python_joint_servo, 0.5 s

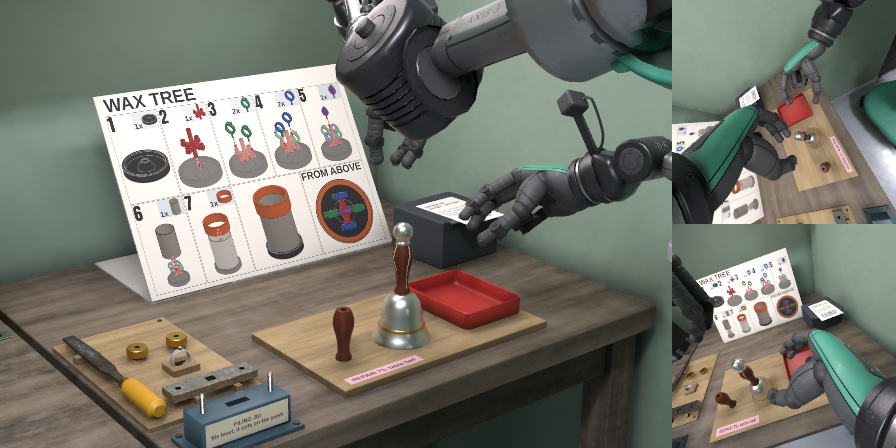R joints -10 6 -5 107 12 -36 56, 493 -143 153, 45 64 -62, 82 -57 0, 59, tips 15 10 124, 23 84 125, 6 84 125, -10 40 66, -21 39 60. L joints 62 1 -48 54 60 -85 -50, 541 -35 255, 1 23 -97, -4 97 23, 29, tips 15 -24 124, 24 -68 125, 6 -68 124, -10 -40 66, -21 -39 59. Torso joints 462. Base. Camera -369 856 602, 71 -63 -32, -66 -75 0
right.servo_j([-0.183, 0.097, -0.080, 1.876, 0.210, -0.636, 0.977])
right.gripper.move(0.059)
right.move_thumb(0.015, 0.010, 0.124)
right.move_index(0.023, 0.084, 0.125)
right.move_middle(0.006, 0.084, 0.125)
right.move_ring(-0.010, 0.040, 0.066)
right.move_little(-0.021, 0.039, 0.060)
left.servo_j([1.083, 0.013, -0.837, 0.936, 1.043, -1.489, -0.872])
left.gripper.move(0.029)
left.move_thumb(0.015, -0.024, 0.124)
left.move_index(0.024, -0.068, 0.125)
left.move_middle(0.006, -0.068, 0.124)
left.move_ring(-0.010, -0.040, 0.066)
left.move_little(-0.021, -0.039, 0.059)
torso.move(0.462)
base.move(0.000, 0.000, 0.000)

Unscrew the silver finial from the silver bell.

right.servo_j([-0.176, 0.110, -0.101, 1.853, 0.186, -0.609, 1.014])
right.gripper.move(0.060)
left.servo_j([1.096, -0.011, -0.842, 0.898, 1.045, -1.484, -0.902])
left.gripper.move(0.031)
left.move_index(0.024, -0.070, 0.125)
left.move_middle(0.006, -0.070, 0.125)
left.move_little(-0.021, -0.039, 0.060)
